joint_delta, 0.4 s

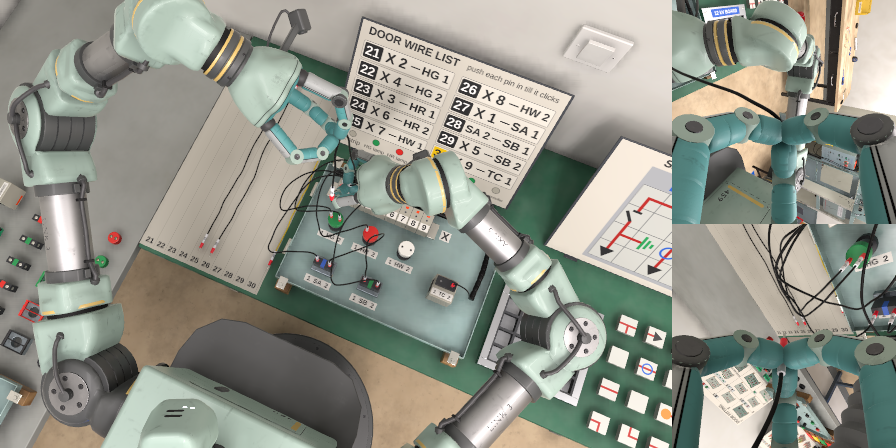R joints 88 28 -73 101 -103 83 17, 493 25 280, 2 61 -79, -85 -41 -34, 0, tips 0 -8 132, 6 4 132, -7 5 132. L joints 109 34 -61 88 -76 88 -20, 455 17 565, 0 -85 -53, 43 -47 77, 0, tips 0 5 133, 6 -5 134, -10 -6 130. Torso joints 387. Base. Camera 191 -98 1196, 24 11 -96, 41 -91 0

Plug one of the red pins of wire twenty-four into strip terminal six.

R555488411411483588402501t500512491i484491485m517489485 L433510486520485461469499t500495496i494505495m501500500 B500500500
